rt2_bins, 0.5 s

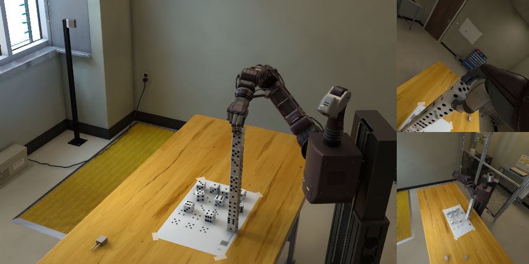R 389 -13 438, 11 24 -96, 44 86 26, 34, tips 13 15 104, 20 61 105, 6 61 105, -9 35 47, -18 35 43. Base. Camera 661 1537 1261, -7 -88 -47, -100 7 2

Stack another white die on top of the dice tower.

0 128 129 126 128 128 128 191 127 117 131 129 134 130 128 133 130 128 128 128 128 128 128 128 128 128
